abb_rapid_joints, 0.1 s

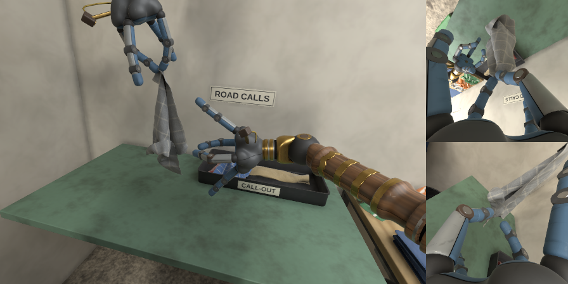R joints 83 41 -111 108 116 -56 6, 510 -25 233, -1 99 -17, 100 1 1, 26, tips 0 -23 179, 143 0 160, 0 23 179, -146 0 158. L joints 56 88 -77 140 85 -82 -3, 514 108 459, 24 -28 -93, -1 96 -29, 0, tips 0 9 177, 116 0 177, 1 -11 176, -115 0 177. Torso joints 478. Base. Camera -42 -196 485, 90 22 -36, 26 -96 6
T_ROB_R: MoveAbsJ [82.5,41.5,-110.9,108.1,116.2,-56.2,6.3], vmax, fine, tool0;
T_ROB_R: g_MoveTo 26.1;
T_ROB_R: Set_thumb [0.0,-23.0,179.2];
T_ROB_R: Set_index [143.1,0.2,160.2];
T_ROB_R: Set_middle [0.2,22.7,178.9];
T_ROB_R: Set_ring [-146.1,0.0,157.5];
T_ROB_L: MoveAbsJ [55.9,87.7,-77.5,140.5,85.3,-81.9,-2.7], vmax, fine, tool0;
T_ROB_L: g_MoveTo 0.2;
T_ROB_L: Set_thumb [0.0,8.9,177.4];
T_ROB_L: Set_index [116.0,0.1,176.9];
T_ROB_L: Set_middle [0.6,-10.9,176.5];
T_ROB_L: Set_ring [-114.9,-0.1,176.8];
Set_torso [478.2];
Set_base [0.0,0.0,0.0];

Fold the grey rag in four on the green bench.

T_ROB_R: MoveAbsJ [81.5,39.4,-110.5,106.8,116.8,-56.2,5.7], vmax, fine, tool0;
T_ROB_R: Set_thumb [0.0,-22.9,178.6];
T_ROB_R: Set_index [146.7,0.2,156.6];
T_ROB_R: Set_middle [0.2,22.8,178.9];
T_ROB_R: Set_ring [-147.0,0.0,156.9];
T_ROB_L: MoveAbsJ [55.9,87.6,-77.6,140.5,85.2,-81.9,-2.7], vmax, fine, tool0;
T_ROB_L: g_MoveTo 0.0;
T_ROB_L: Set_thumb [0.0,0.7,172.8];
T_ROB_L: Set_index [116.1,0.1,177.0];
T_ROB_L: Set_middle [0.2,-0.7,170.8];
T_ROB_L: Set_ring [-114.9,-0.1,176.7];
Set_torso [479.2];
